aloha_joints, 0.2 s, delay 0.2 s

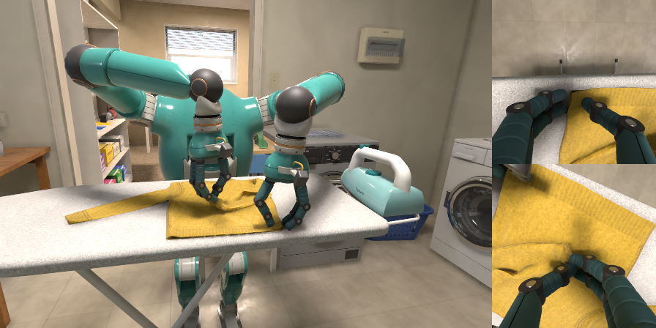R joints 138 47 -98 87 -64 78 -51, 536 -36 925, 0 5 -100, 42 -91 -4, 0, tips 0 -3 144, 12 2 146, -12 5 147. L joints 131 45 -99 66 -64 79 -50, 626 93 897, 0 -7 -100, -6 -100 7, 20, tips 0 19 145, 12 -18 146, -12 -18 146. Torso joints 368. Camera 1115 -95 1165, -94 22 -28, 22 98 2
[2.284, 0.793, -1.736, 1.149, -1.110, 1.377, -0.870, 0.16, 0.000, 0.019, 0.145, 0.012, -0.018, 0.146, -0.012, -0.018, 0.146, 2.403, 0.829, -1.706, 1.520, -1.123, 1.357, -0.890, 0.00, 0.000, -0.003, 0.144, 0.012, 0.002, 0.146, -0.012, 0.005, 0.147, 0.368]

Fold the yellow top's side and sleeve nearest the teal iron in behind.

[2.295, 0.776, -1.762, 1.140, -1.088, 1.361, -0.872, 0.07, 0.000, 0.013, 0.146, 0.012, -0.011, 0.147, -0.012, -0.013, 0.146, 2.402, 0.828, -1.706, 1.519, -1.123, 1.356, -0.892, 0.00, 0.000, 0.021, 0.128, 0.012, -0.017, 0.134, -0.012, -0.018, 0.134, 0.368]
